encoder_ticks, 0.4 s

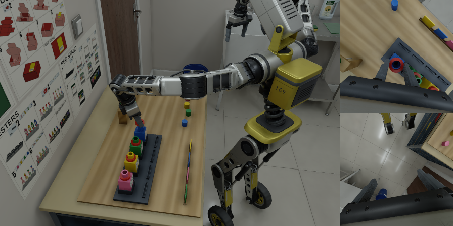R joints 132 32 -109 103 -55 87 -115, 389 -109 295, 0 0 -100, 0 100 0, 110. L joints 36 111 -58 79 124 -87 44, 223 597 145, -8 -30 -95, -97 26 0, 37. Torso joints 441. Base. Camera -541 986 899, 62 -45 -64, -57 -82 2
3547,2410,807,3223,1421,3043,736,110,2457,3311,1389,2951,3457,1055,2544,37,441,0,0,2048

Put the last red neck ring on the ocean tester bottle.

3547,2409,807,3223,1421,3043,736,110,2458,3307,1374,2953,3458,1071,2540,27,441,0,0,2048
